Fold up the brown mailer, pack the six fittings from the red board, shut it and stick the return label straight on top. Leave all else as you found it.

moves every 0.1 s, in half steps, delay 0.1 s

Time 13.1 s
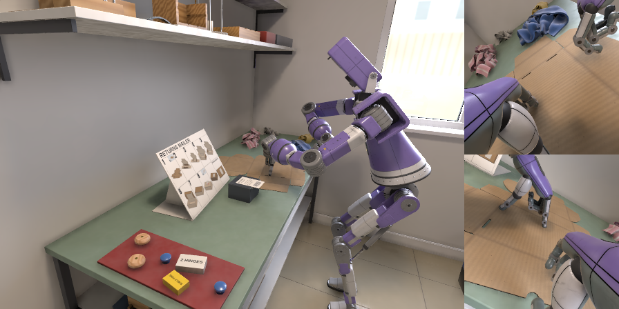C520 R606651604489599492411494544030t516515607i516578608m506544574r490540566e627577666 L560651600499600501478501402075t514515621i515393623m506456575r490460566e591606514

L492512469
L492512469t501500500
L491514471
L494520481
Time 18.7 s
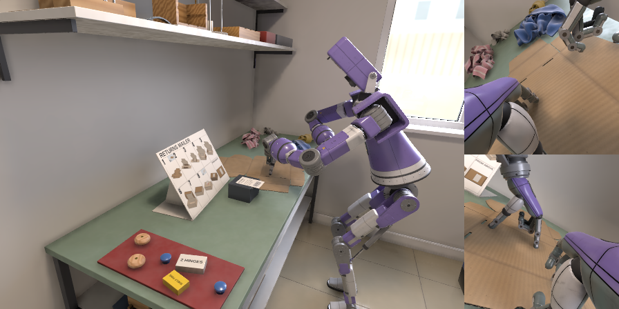C520 R601647608464593505417465542026t517519606i516578608m506544574r490540566e636591668 L562652603498600500477499403075t513513623i518390622m506456575r490460566e590606516

R477468507497502490500e505480515 Lt516486503i500509503
R467470509491502480500e501460521 L506526494i499510504
R460476513485500473500e505448528 L504526494t516485504
R452478516486502477500 L503528495i498511504
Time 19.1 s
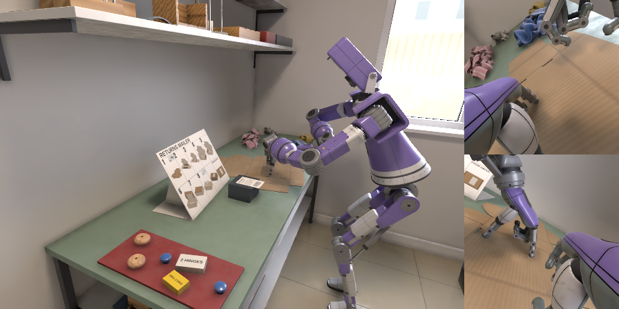C520 R596640610473596502414475545030t516516607i516578608m506544574r490540566e637584672 L562651603498600500476500403075t514513622i518390622m506456575r490460566e590605517

R447480517492508488500 L501528496i498512504
R445488518497512497500 L499528496
R443498519503514501500e481492487 L498528494t514484504i497512504
R443512519506516500500e472498480 L498528494
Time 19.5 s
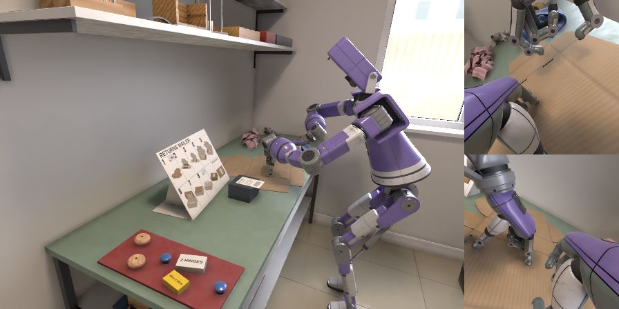C520 R585637613480598498415484551030t516516607i516578608m506544574r490540566e635579672 L561651604499600500475500403075t517514622i518392623m506456575r490460566e590605518

R447522517508518499500e470508472 Lt512483504i496512503
R455532517508518499500e474516471 L500528494t510483504i496511503
R463538514508516499500 Lt509483504
R471538509508512499500 Lt508483504i496511503
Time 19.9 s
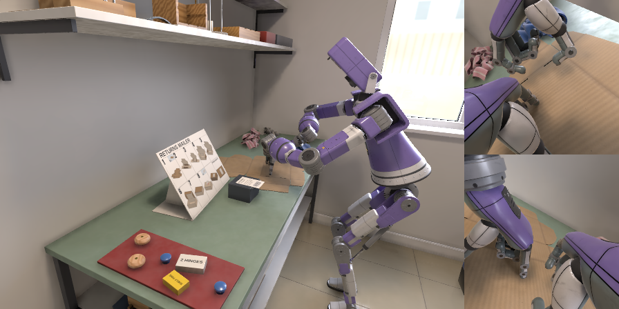C520 R575642617481598506423481560030t516516607i516578608m506544574r490540566e630582667 L561651603499600500475500403073t519513623i516394624m506456575r490460566e589605518

R481530506506508500500 Lt507483504i496511503
R490520503504506501500 Lt506483504
hold
Lt505483504
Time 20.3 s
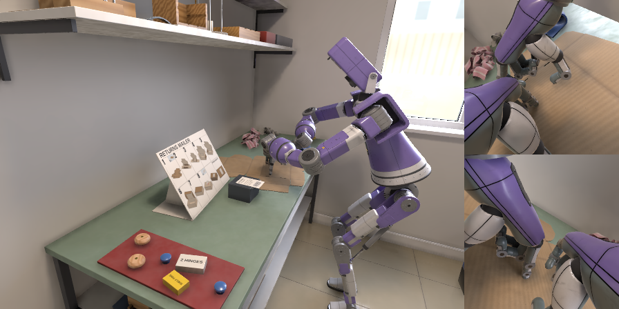C520 R572647618482598511426479564030t516516607i516578608m506544574r490540566e628585663 L561651603499600500475500403072t519513623i515395624m506456575r490460566e590605518

hold
Lt505483504
Lt504483504
hold
R502482499496496499500 Lt503483504i498510503
R510446497492488501500e513466527
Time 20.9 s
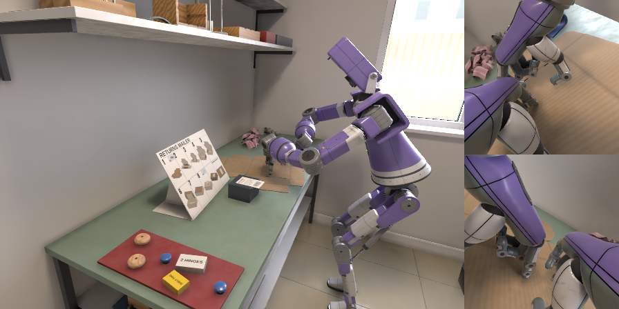C520 R572647618482598511426479564030t516516607i516578608m506544574r490540566e629584664 L561651603499600500476500403072t518513623i514395624m506456575r490460566e590605518

R525428492492482501500e519454538 Lt502483504
R541434484491480499500 Li499509503
R558458479491480497500 Lt502483504
R570484477492482496500 Lt502483504i499508502
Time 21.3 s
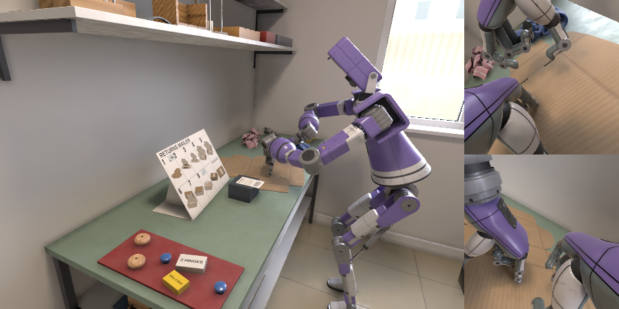C520 R579633615480598502419482555030t516516607i516578608m506544574r490540566e633577672 L561651603499600501476500403072t517513623i514395624m506456575r490460566e590605518

R573498478496488493500e514502510 Lt501483504
R553502483501498485500
R539502485506502479500 Lt501483504
R535502484507502477500 Lt500483504
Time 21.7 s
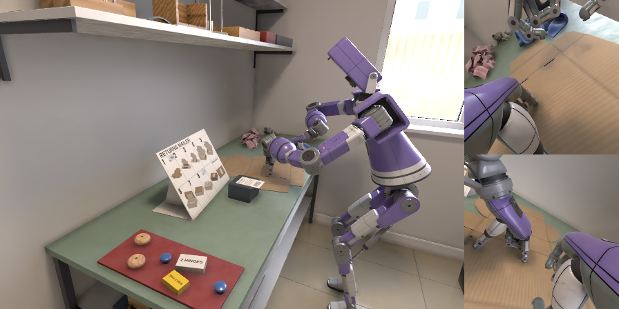C520 R593632611487599500414489550030t516516607i516578608m506544574r490540566e633578672 L561651603499600500477500403072t517513623i515394624m506456575r490460566e590605517

R528502489506502481500 Li499509503
hold
R500502500
R496502501499500498500 Li500509503
